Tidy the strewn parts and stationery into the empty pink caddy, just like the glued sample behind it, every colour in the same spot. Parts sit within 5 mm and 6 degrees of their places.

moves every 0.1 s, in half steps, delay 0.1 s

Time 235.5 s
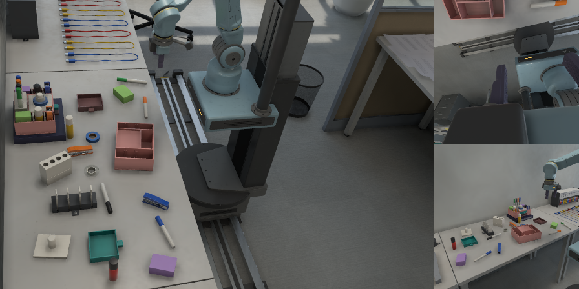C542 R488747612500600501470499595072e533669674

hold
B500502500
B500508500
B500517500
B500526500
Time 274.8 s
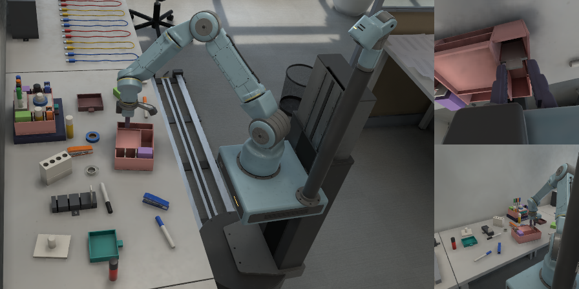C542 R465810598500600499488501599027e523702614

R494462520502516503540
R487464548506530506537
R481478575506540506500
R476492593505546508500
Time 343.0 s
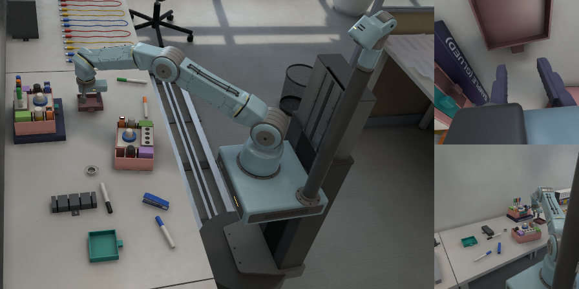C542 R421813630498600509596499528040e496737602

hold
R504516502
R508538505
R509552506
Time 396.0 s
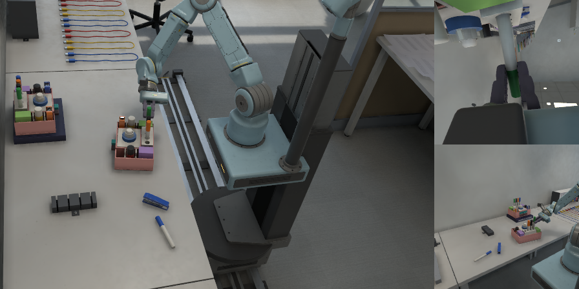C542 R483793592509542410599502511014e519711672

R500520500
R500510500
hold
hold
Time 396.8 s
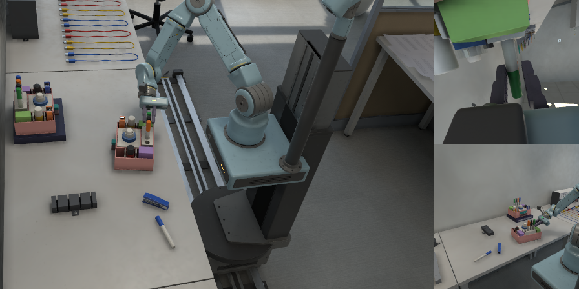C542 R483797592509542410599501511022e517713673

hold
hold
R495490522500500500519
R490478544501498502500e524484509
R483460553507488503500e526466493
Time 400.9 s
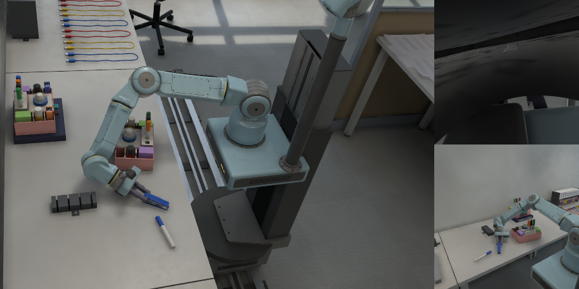C542 R492822523588540475527500596019e477754595

hold
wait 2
R500486500
R498472501497500502500
R498460504483494515500
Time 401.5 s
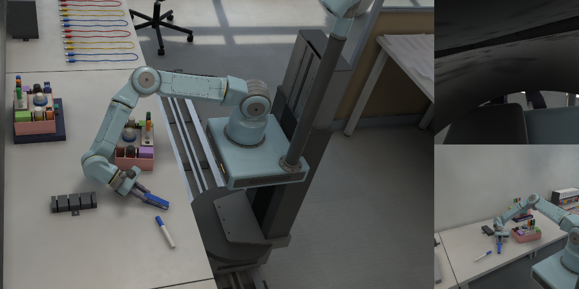C542 R492820523588540475527500596019e477752595

R494454506470488528500e504454537
R490450514461484536500e506448548
R485448521455480542500e511440555
R484446527455476545500
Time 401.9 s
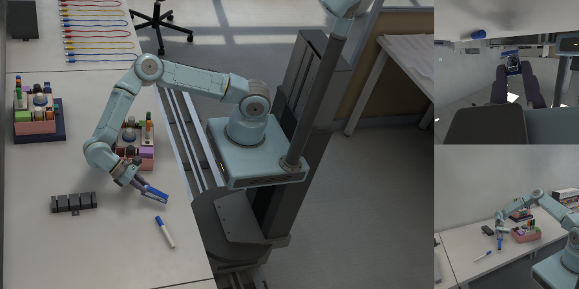C542 R491811525582550473518523596019e478743602

R481448531456474546500
R480454532460472546500
R478456533461470548500
R479458534463468547500e523460559
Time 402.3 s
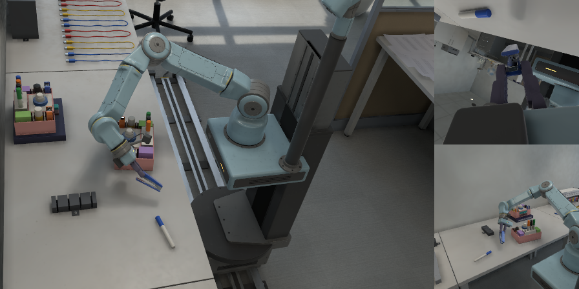C542 R486799532565568467481557580019e483728617

R478458537464466548500e525462562
R477462538469466548500e526464557
R475464539471464549500e528466556
R474464542472462550500e530468556
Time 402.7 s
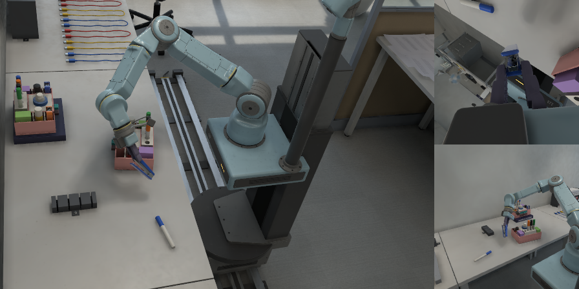C542 R481790540547580463441560554019e489720630

R474466542474460549500e530472556
R474468545480460550500e532476555
R471472549482460551500e533480557
R471476551483460553500
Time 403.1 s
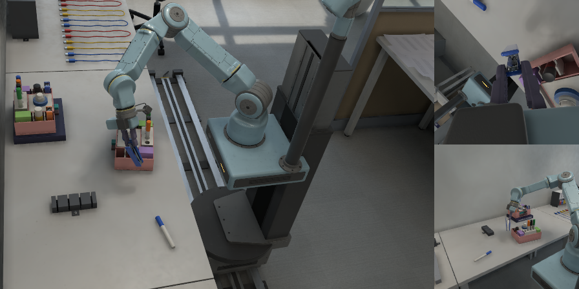C542 R475783550526587459410537521019e496714643

R467482553486460549500
R464496563490466541500
R462512568496476531500
R473530552497486518500
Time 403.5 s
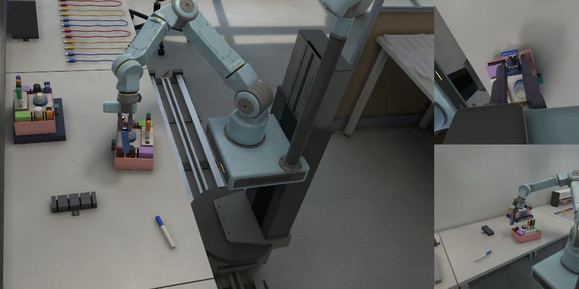C542 R469780560509589456400507495019e502713652

R487538525
R495528508
hold
hold
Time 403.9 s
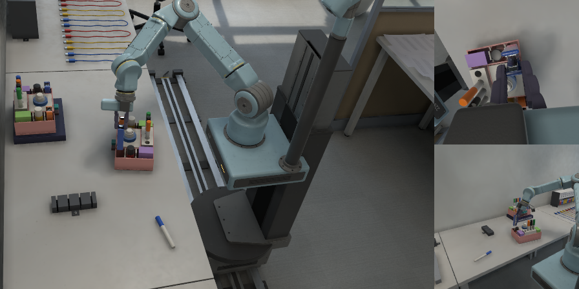C542 R465786568505589455401499488019e502717658

R500500500
R500502500500500500508
R500510500
R500520500
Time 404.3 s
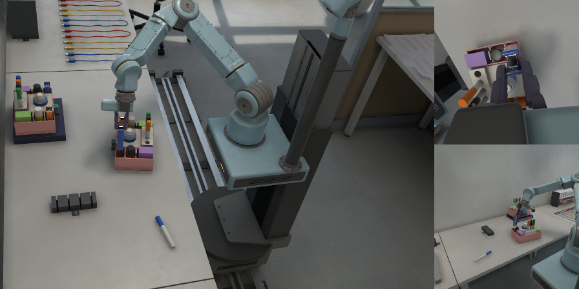C542 R465787568504589455401499488019e502717658

R500534500e487522501
R501544497
R501552497
R501552497
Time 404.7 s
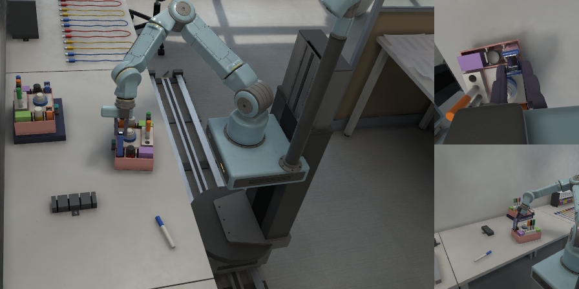C542 R465795567505589455401499488020e500720658

R499552498
R500550500
R500536500
R502520499
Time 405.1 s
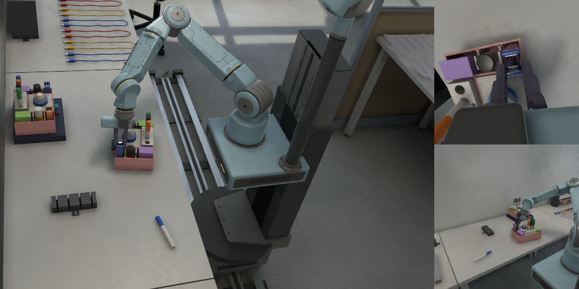C542 R466806567505589455401499488020e496726656

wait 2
R498500501
hold
R498500501500500500510
R500500500502500499506
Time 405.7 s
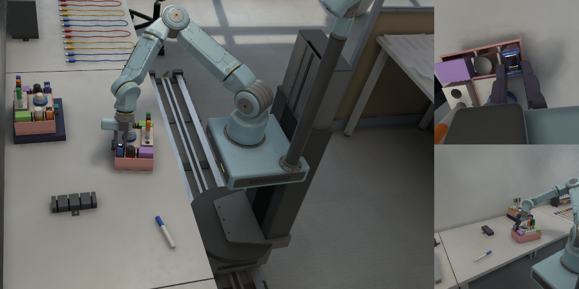C542 R466807567505589455401499488020e495727656

R500500500
R500500500500500500500
hold
hold
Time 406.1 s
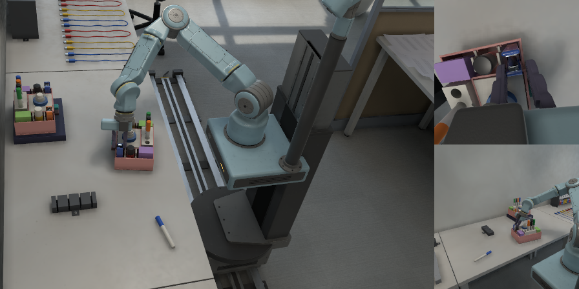C542 R466807567505589455401500488026e495727656

hold
R501478509500500500510e510494513
R506456513500498500500e519482516
R524456490507488503500e511466488
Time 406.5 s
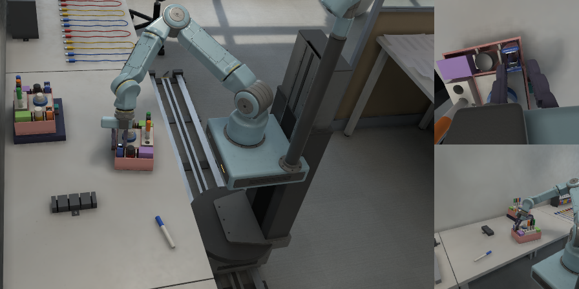C542 R466804568505589455401500488032e496726657

R542470455513478506500
R560484422516470507500
R571498406516468507500
R571508399515470505500e471480386
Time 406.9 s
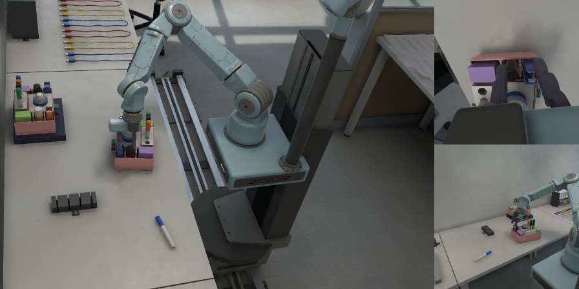C542 R478799554509594466405498468036e495716641

R571512399514470503500e472494383
R570516397511476503500e477500380
R569520396508484502500e484504380
R568524394504492500500e488510383
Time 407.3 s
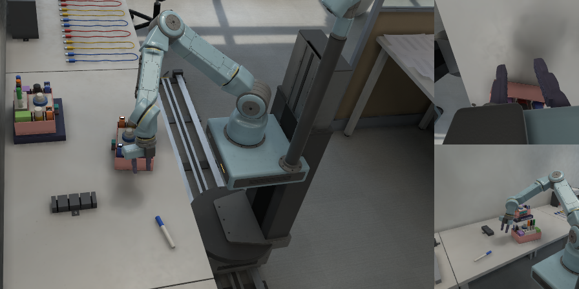C542 R493802531512596477413499451036e490715615

R565526396e493516387
R564532399e498522388
R560538404e503528392
R543538429
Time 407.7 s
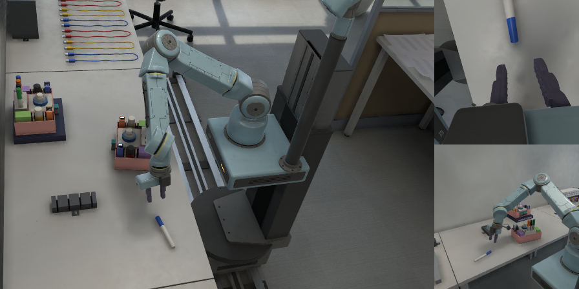C542 R507810509513597478413500451036e489720591

R524532455
R508518483
hold
hold
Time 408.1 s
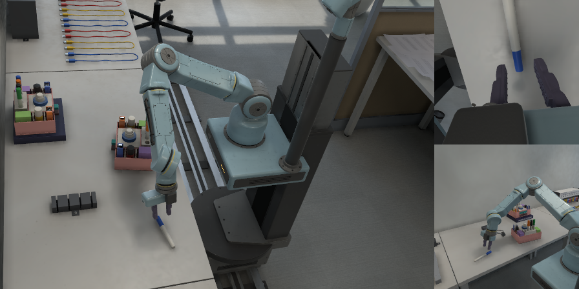C542 R511814503513597477413500451036e489723583

hold
R497524492
R496546486
R498556485
